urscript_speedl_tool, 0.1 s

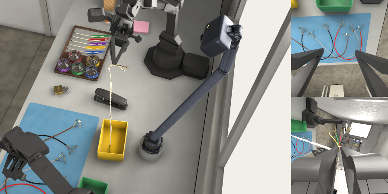R -23 887 760, -22 33 -92, 15 -92 -36, 5. L -282 1194 555, 3 100 -1, -32 0 -95, 66. Camera 2220, 6 81 58, 100 -8 0

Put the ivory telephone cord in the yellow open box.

speedl(in_tool([0.022, -0.063, -0.126, 0.48, -0.04, -0.18]), a=5) # right
rq_move(255) # right
speedl(in_tool([0.000, 0.000, 0.000, 0.00, 0.00, 0.00]), a=5) # left
rq_move(0) # left
